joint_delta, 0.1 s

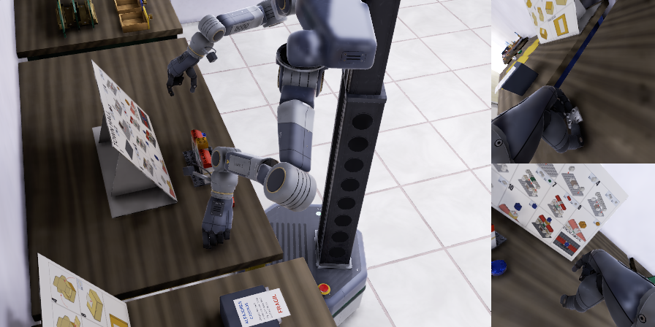R joints 68 52 -98 115 35 -66 29, 443 -160 103, 0 0 -100, 94 34 0, 35, tips 15 12 125, 15 81 125, 6 44 74, -9 40 66, -21 39 59. L joints 82 68 -137 113 19 -88 139, 298 382 -4, 0 0 -100, -18 -98 0, 16, tips 17 -24 106, 17 -67 107, 6 -43 72, -10 -40 64, -21 -39 58. Torso joints 573. Base. Camera 178 1380 1243, 2 -72 -69, -100 -4 1

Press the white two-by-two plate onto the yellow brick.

R500500500500500500500501t500500500i500500500m500500500r500500500l500500500 L500500500500500500500485t501495499i501505499m500500497r500500497l501500499 B500500500
